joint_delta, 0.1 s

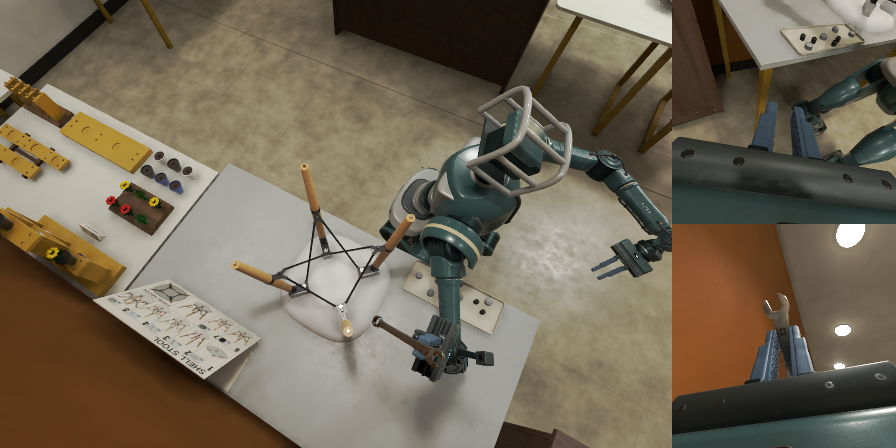R joints 58 49 40 114 132 13 -66, 104 -578 1350, -29 -31 91, -18 95 26, 14. L joints 76 28 -70 69 -46 87 -79, 478 30 829, -45 -75 -48, -86 51 3, 18. Torso joints 186. Base. Camera 51 -688 2003, -28 29 -91, 80 59 -6

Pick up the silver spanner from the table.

R486505475499481383529486 L500500500501500500500500 B500500500
